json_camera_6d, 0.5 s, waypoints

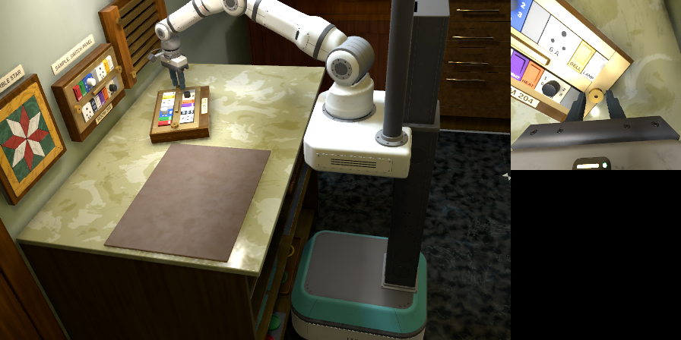R -298 -334 1924, 9 79 61, -71 -38 59, 36. Base. Camera 940, -9 -79 -60
{"arm": {"position": [-0.298, -0.334, 1.924], "rotation": [-0.699, 0.488, -0.523, -0.710, -0.380, 0.593], "gripper": 0.036}, "base": [0.000, 0.000, 0.000]}

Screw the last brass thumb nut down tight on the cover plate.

{"arm": {"position": [-0.298, -0.334, 1.924], "rotation": [0.413, 0.525, -0.744, -0.906, 0.318, -0.279], "gripper": 0.036}, "base": [0.000, 0.000, 0.000]}
